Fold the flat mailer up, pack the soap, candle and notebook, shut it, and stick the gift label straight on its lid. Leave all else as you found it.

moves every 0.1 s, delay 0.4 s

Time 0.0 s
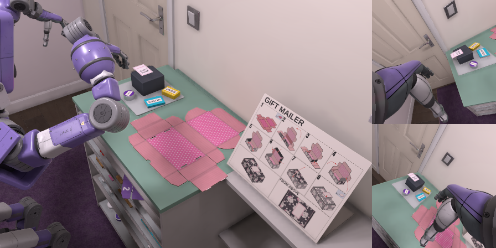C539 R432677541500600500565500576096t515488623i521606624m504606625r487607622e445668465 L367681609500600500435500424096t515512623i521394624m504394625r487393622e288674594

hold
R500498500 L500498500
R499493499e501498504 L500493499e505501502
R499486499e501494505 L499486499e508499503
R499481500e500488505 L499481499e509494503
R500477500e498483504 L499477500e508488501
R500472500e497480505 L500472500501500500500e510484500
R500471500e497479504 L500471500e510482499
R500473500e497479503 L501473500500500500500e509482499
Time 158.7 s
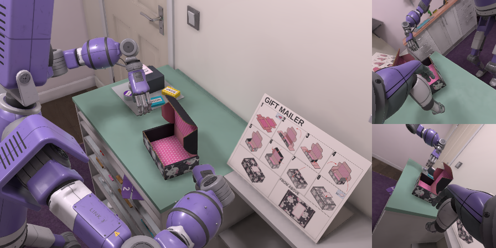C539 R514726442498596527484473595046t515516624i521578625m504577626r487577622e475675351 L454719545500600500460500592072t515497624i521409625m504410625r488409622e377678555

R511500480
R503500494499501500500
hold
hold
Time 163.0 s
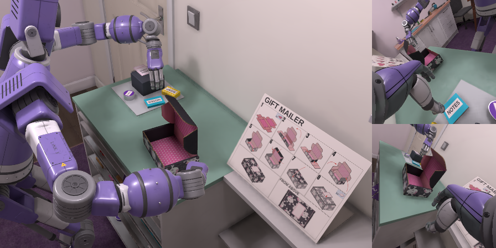C539 R507726449504598520519480596046t515516624i521578625m504577626r487577622e436670392 L466718588500600500483500599072t515497624i521409625m504410625r488409622e394678617

L495534512500485499500t500499500m500501500
L496523508500490499500t500501500
L498511504
L500503501500499500500
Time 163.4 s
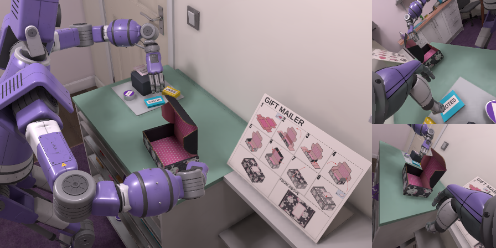C539 R507726449504598520519480596046t515516624i521578625m504577626r487577622e436670392 L465728591500600500469500595068t515494624i521411625m504411625r488410622e388682618

L500501500
hold
hold
L500515501
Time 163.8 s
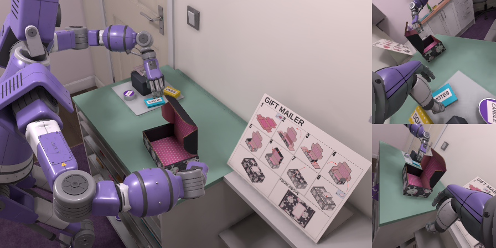C539 R507726449504598520519480596046t515516624i521578625m504577626r487577622e436670392 L464735593500600500461500592070t515495624i521411625m504411625r488410622e384684618

L500529502
L499533501
L500523501
L500516500
L500511500e501501499
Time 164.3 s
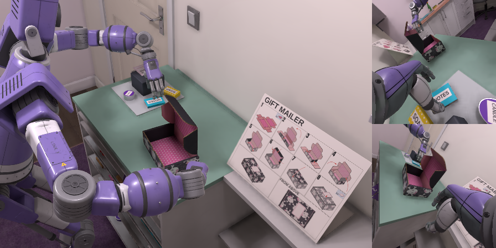C539 R506726449504598520519480596046t515516624i521578625m504577626r487577622e436670392 L464738593500600500461500592070t515495624i521411625m504411625r488410622e385686617

hold
hold
hold
Lt500497500i500503500m500503500r500503500
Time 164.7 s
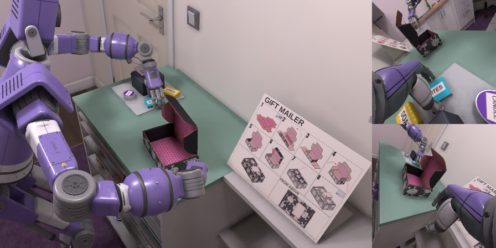C539 R507726449504598520519480596046t515516624i521578625m504577626r487577622e436670392 L464747594500600500461500592070t515495624i521411625m504411625r488410622e385689616

Lt500495500i500506500m500505500r500505500
Lr500505500
Lt500495500i500501500m501500500r500505500
Lt500495500r500505500
Li500498500r500505500
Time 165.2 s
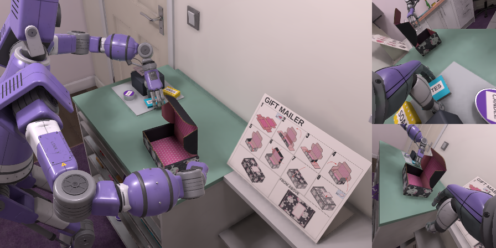C539 R507726449504598520519480596046t515516624i521578625m504577626r487577622e436670392 L464748594500600500461500592066t515494624i521413625m504413625r488413622e385689616

Lt500495500r500505500
Lr500505500
L500498500t500499500i500501500r500499500
L500494500t500493500i500505500m500502500
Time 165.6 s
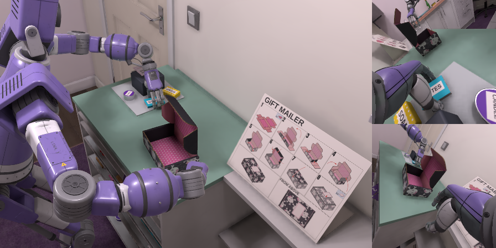C539 R507726449504598520519480596046t515516624i521578625m504577626r487577622e436670392 L464748594500600500461500592062t515490624i521414625m504412625r488419622e385689616

L500487500t500487499i500508500m500504500
L500480500t501482498i500511500m500506500r500503500
L500474500i500510499m500507499r500502500
L500471500t501488498i500510499m500508499r500503500
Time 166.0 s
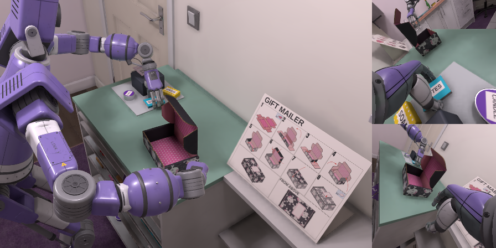C539 R507726449504598520519480596046t515516624i521578625m504577626r487577622e436670392 L463747594500600500461500592059t515488624i521415625m504413625r488420622e385688616

L500479500t499506501i500501500m499501500r500502500
L500490500t499503502i500503501m499504501r500505500
Lt499503502i500502501m500504501r500505500
Lt499499501i500504500r500505500
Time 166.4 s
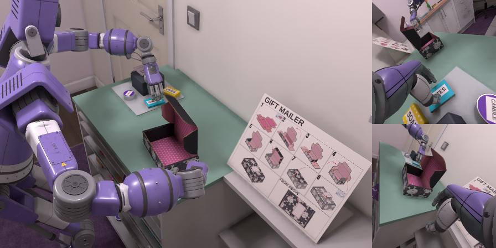C539 R507726449504598520519480596046t515516624i521578625m504577626r487577622e436670392 L463738594500600500461500592031t516470623i521427625m505421625r488421622e384685618

L500500500t500497500i500505500m500505500r500505500
Lt500496500i500505500m500505500r500505500
Lt500496500i500505500m500505500r500505500
Lt500496500i500505500m500505500r500505500
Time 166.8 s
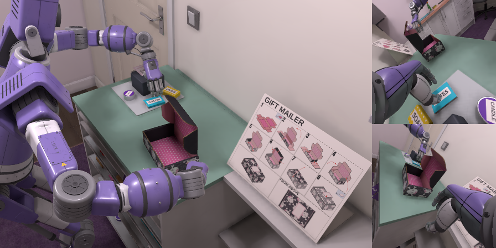C539 R507726449504598520519480596046t515516624i521578625m504577626r487577622e436670392 L463735594500600500461500592031t515473624i521430625m504425625r488427622e384684618

Lt500497500i500505500m500505500r500505500
Lt500496500i500505500m500505500r500505500
Lt500496500i500505500m500505500r500505500
Lt500496500i500505500m500505500r500505500
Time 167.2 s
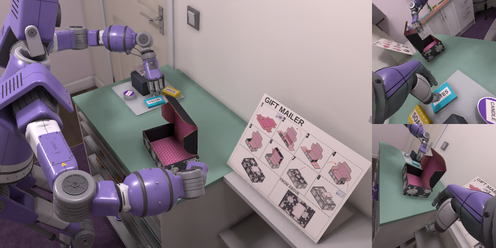C539 R507726449504598520519480596046t515516624i521578625m504577626r487577622e436670392 L463735594500600500461500592021t515469624i521436625m504431625r488433622e384684618

Lt500496500i500505500m500505500r500505500
Lt500496500i500506500m500505500r500506500
Lt499496500i500506500m500506500r500506500
Lt499503500i500498500m500501500r500498500
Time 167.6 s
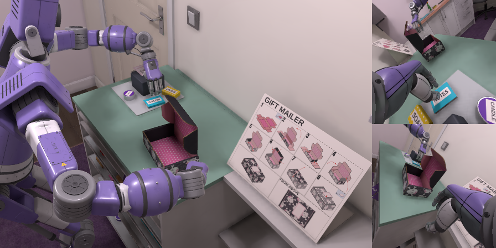C539 R507726449504598520519480596046t515516624i521578625m504577626r487577622e436670392 L463735594500600500461500592010t515465624i521442626m504437626r488439622e384684618

L500502500500495500500t500510500i500487501m500493500r500492499
L500505499500491500500t500516500i500483501m500488500r500489499
L499508499500492500500t500518500i500484500m500485500r500487500
L500510500t500518500i500481499m500486500r500485501
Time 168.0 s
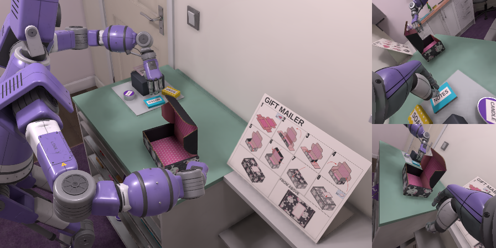C539 R507726449504598520519480596046t515516624i521578625m504577626r487577622e436670392 L463735594500600500461500592001t515461625i521448626m504443626r488445622e384684618

L500511501t500518500i500480499m500485500r500481501
L500512500t500515500i500483499m500484500r500485501
L500512500m500488500r500487499
L500512500r500493499
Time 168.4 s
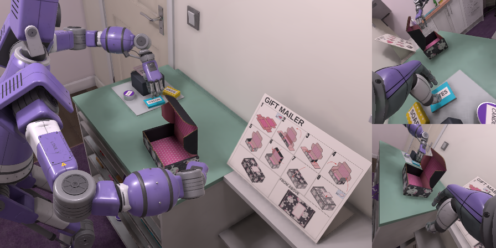C539 R506726449504598520519480596046t515516624i521578625m504577626r487577622e436670392 L463738593500600500452500588038t515481625i521428626m504427626r488429622e382685619

L500512500
L500511499
L500510500
L500510500
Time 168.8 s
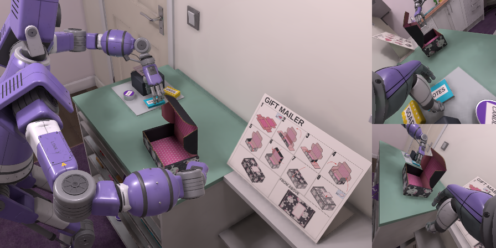C539 R507726449504598520519480596046t515516624i521578625m504577626r487577622e436670392 L463743593500600500452500588068t515495625i521411625m504412626r488412622e382687618

L500509500
L500508500
L500505500
hold
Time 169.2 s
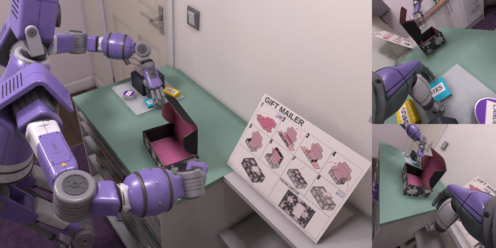C539 R507726449504598520519480596046t515516624i521578625m504577626r487577622e436670392 L463747593500600500453500588069t515496625i521411625m504411626r488411621e382689617

hold
L499502500t500498500i500503500m500502500r500503500
L499501500t500495500i500505500m500505500r500505500
L499501500499500500500i500505500r500505500
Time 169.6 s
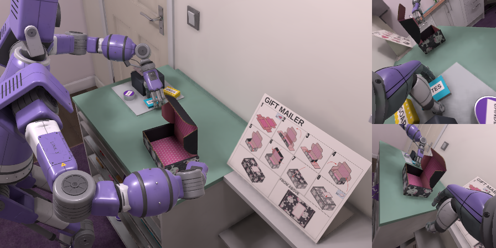C539 R506726449504598520519480596046t515516624i521578625m504577626r487577622e436670392 L464748593500600501452500588070t515496625i521411625m504411626r488411621e383689616

L500501500i500505500m500505500r500505500
Lt500495500i500501500m500500499r500505500
Lr500505500
L499502501r500505500
Lt500495500r500505500
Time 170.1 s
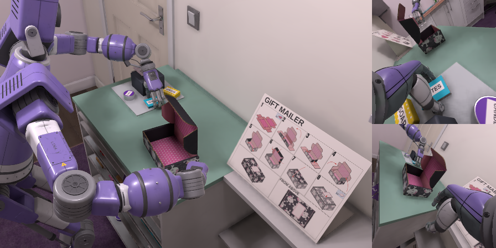C539 R507726449504598520519480596046t515516624i521578625m504577626r487577622e436670392 L463748593500600500452500588065t515494624i521415625m504414626r488415621e383689616

Lt500495500i500501500r500505500
Lt500495500i500501500r500505500
Lr500500501
Lt500494500i500503500r500495500
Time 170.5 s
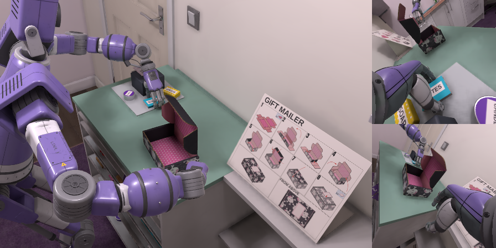C539 R506726449504598520519480596046t515516624i521578625m504577626r487577622e436670392 L463748593500600500452500588064t515493624i521414625m504413625r488421621e383689616

Li500504500m500502500r500496500
L500500500t500498500i500501500m500501500r500500499
L500498500t500502500i500499500m500499500r500503500
L499498501500499500500t500503500i500498500m500498500r500502500
